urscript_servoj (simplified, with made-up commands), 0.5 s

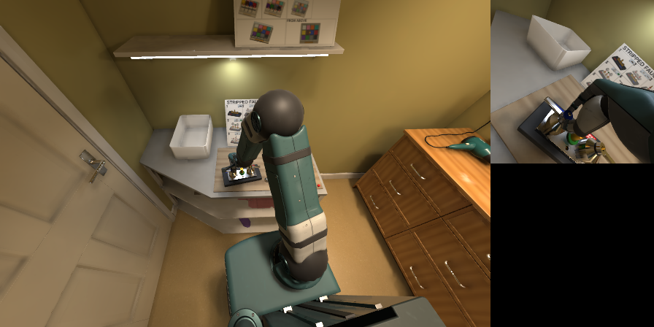R joints -11 32 126 -15 8, 546 112 110, 0 8 -100, 100 8 1, 7, tips 13 30 124, 16 60 125, 6 43 70. Torso joints 655. Base. Head -12 52. Camera 14 157 821, 61 -13 -78, -21 -98 0
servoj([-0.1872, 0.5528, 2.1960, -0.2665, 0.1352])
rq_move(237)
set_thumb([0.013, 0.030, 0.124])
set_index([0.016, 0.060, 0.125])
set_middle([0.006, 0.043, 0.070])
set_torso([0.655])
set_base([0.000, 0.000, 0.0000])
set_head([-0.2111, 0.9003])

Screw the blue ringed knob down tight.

servoj([-0.1444, 0.6747, 2.3823, -0.8634, 0.9894])
rq_move(255)
set_thumb([0.018, 0.044, 0.120])
set_index([0.018, 0.049, 0.121])
set_middle([0.006, 0.044, 0.064])
set_base([0.000, 0.000, 0.0001])
